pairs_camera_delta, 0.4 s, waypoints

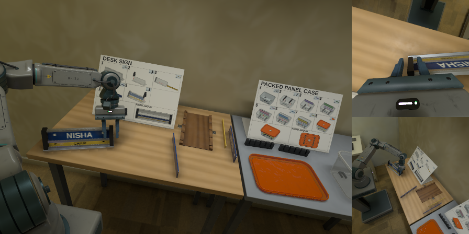R -267 74 850, -5 96 28, -96 2 -27, 36. Camera 1496, 14 -81 -57

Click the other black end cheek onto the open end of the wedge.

position x=+5 y=-32 z=-25 rotation rx=+1.4 ry=-0.2 rz=+0.7 grip=+24
